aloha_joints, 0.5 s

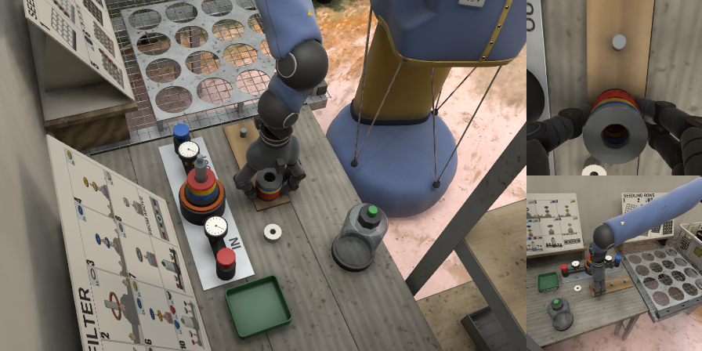R joints -23 127 7 107 -60 26 19, 636 -620 33, 0 0 -100, -26 97 0, 52, tips 0 -38 177, 15 37 178, -15 36 179. Torso joints 455. Base. Camera 1248 -737 981, -56 9 -82, 7 100 7
[-0.394, 2.212, 0.116, 1.871, -1.053, 0.454, 0.325, 0.34, 0.000, -0.038, 0.177, 0.015, 0.037, 0.178, -0.015, 0.036, 0.179, 0.455, 0.000, 0.000, 0.000]

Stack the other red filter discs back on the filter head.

[-0.371, 2.223, 0.116, 1.867, -1.070, 0.476, 0.319, 0.22, 0.000, -0.025, 0.173, 0.015, 0.026, 0.176, -0.015, 0.025, 0.176, 0.455, 0.000, 0.000, 0.000]
